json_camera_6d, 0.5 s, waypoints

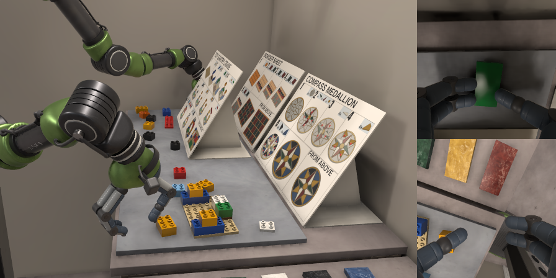R -128 157 741, -3 94 34, -82 17 -55, 47, tips 0 -33 129, 12 31 131, -12 32 131. L -27 -113 1705, -3 94 34, 100 2 6, 22, tips 0 19 128, 12 -20 130, -12 -20 130. Base. Camera 495, 3 -94 -34
{"right": {"position": [-0.128, 0.157, 0.741], "rotation": [0.578, 0.294, -0.761, -0.815, 0.172, -0.553], "gripper": 0.047, "thumb": [0.000, -0.033, 0.129], "index": [0.012, 0.031, 0.131], "middle": [-0.012, 0.032, 0.131]}, "left": {"position": [-0.027, -0.113, 1.705], "rotation": [-0.047, -0.341, 0.939, 0.998, 0.016, 0.056], "gripper": 0.022, "thumb": [0.000, 0.019, 0.128], "index": [0.012, -0.020, 0.130], "middle": [-0.012, -0.020, 0.130]}, "base": [0.000, 0.000, 0.000]}

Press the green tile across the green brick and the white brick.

{"right": {"position": [-0.164, 0.158, 0.734], "rotation": [0.801, 0.226, -0.555, -0.598, 0.259, -0.758], "gripper": 0.048, "thumb": [0.000, -0.033, 0.129], "index": [0.012, 0.031, 0.131], "middle": [-0.012, 0.032, 0.131]}, "left": {"position": [-0.028, -0.116, 1.704], "rotation": [-0.047, -0.341, 0.939, 0.998, 0.017, 0.056], "gripper": 0.018, "thumb": [0.000, 0.018, 0.127], "index": [0.012, -0.018, 0.129], "middle": [-0.012, -0.017, 0.130]}, "base": [0.000, 0.000, 0.000]}
